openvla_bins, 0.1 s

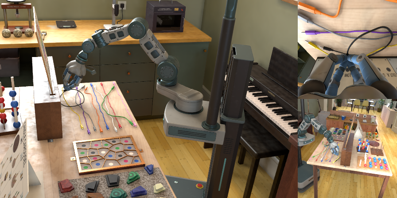R -451 -70 1967, -50 82 27, -38 8 -92, 0, tips 0 -11 159, 11 0 160, 0 7 158, -9 0 158. Base. Camera 925, 7 -89 -45

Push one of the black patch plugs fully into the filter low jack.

135 130 132 131 133 119 0 128 128 129 128 128 128 128 128 128 128 128 129 128 128 128
